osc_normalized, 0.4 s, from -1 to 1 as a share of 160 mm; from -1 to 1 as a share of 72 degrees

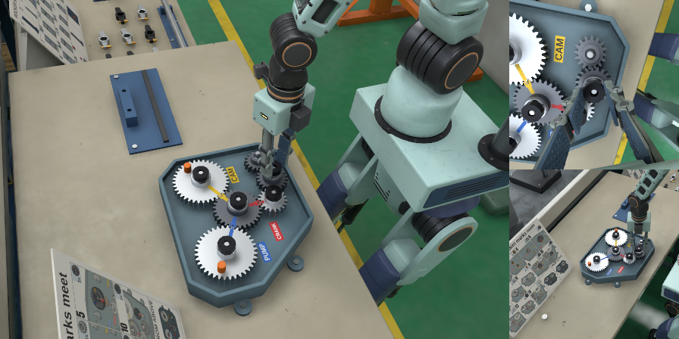R 298 -32 101, 0 -1 -100, -91 -42 0, 31. Base. Camera 605 551 828, -27 -60 -75, -94 34 7

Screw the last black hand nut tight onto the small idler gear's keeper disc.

[0.000, 0.000, 0.000, 0.000, 0.000, 0.000, 0.33, 0.000, 0.000, 0.000]
